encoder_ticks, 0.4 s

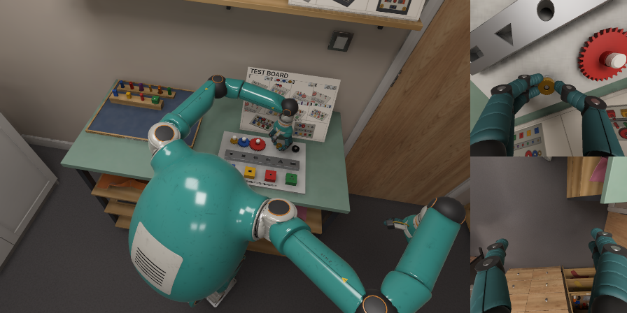R joints 104 141 -69 109 115 -99 -30, 271 -555 1013, 0 0 -100, 89 46 0, 126, tips 0 -75 146, 12 74 147, -12 74 147. L joints 118 36 -80 85 -85 86 164, 518 -18 844, 0 0 -100, 1 100 0, 18, tips 0 17 145, 12 -16 146, -12 -20 146. Torso joints 372. Base. Camera -279 -306 1824, 50 33 -80, 60 -80 5
3236,3648,1259,3286,3361,924,1708,126,0,-75,146,12,74,147,-12,74,147,3394,2455,1140,3016,1078,3028,3919,18,0,17,145,12,-16,146,-12,-20,146,372,0,0,2048

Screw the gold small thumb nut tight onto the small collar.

3236,3648,1259,3286,3361,925,1707,126,0,-75,146,12,74,147,-12,74,147,3384,2453,1155,3013,1067,3039,3440,3,0,0,138,12,-4,141,-12,-6,141,372,0,0,2048
